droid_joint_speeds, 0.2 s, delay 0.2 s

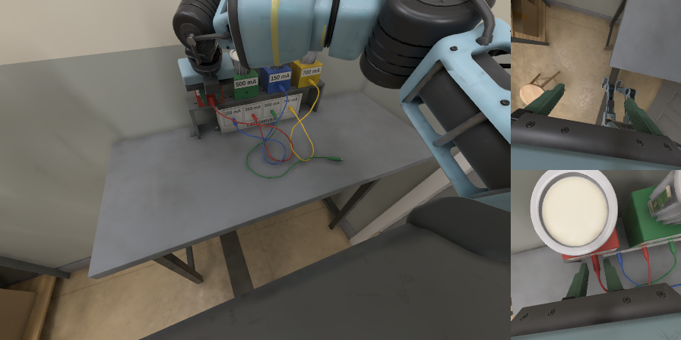R joints 138 14 -105 71 -92 72 -121, 682 -74 1000, 45 -1 -90, 0 -100 1, 28. L joints 19 120 43 119 -49 99 -134, 350 328 1134, 0 0 -100, 0 -100 0, 110. Torso joints 368. Base. Head -20 51. Camera 200 -26 1263, 59 -22 -78, -35 -94 0

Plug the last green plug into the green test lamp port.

[0.33, 0.30, -0.18, 0.67, 0.02, 0.34, 1.18, 0.75, -0.02, 0.02, 0.00, -0.02, 0.00, -0.01, -0.01, 0.00, -0.001, 0.000, 0.000, 0.00, 0.00, 0.00]
